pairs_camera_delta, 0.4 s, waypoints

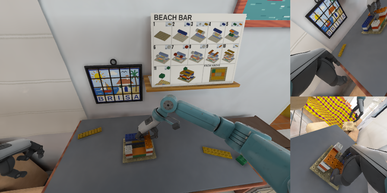R 11 215 525, 5 85 52, -99 12 -11, 16, tips 17 24 106, 17 67 108, 6 45 64. L -388 231 363, 0 83 56, -15 56 -82, 26, tips 15 -18 124, 15 -75 125, 7 -44 74. Base. Head -16 34. Camera 548, 0 -83 -56

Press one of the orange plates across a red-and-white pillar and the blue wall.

R: position x=+1 y=-1 z=-1 rotation rx=+0.0 ry=+0.3 rz=+0.1 grip=-3 thumb thumb_x=-1 thumb_y=+1 thumb_z=+0 index index_x=+1 index_y=-4 index_z=-1 middle middle_x=+0 middle_y=+0 middle_z=+0 | L: position x=+0 y=+0 z=+0 grip=+1 thumb thumb_x=+0 thumb_y=+1 thumb_z=+0 index index_x=+0 index_y=+0 index_z=+0 middle middle_x=+0 middle_y=+0 middle_z=+0 | base forward=+0 left=+0 turn_left=+0.0 | head pan=+0.1 tilt=+0.0
